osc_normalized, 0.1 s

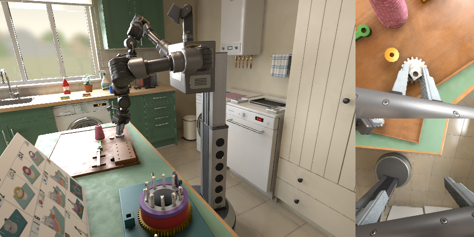R 372 -228 346, 0 0 -100, 50 -87 0, 110. L 503 -7 38, 24 -20 -95, -65 -76 0, 23. Base. Camera 451 1207 482, -24 -92 -31, -96 27 -4

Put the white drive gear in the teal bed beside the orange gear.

[0.000, 0.000, 0.000, 0.000, 0.000, 0.000, -1.00, -0.014, 0.074, 0.066, -0.006, 0.035, 0.097, 0.99, 0.000, 0.000, 0.000]
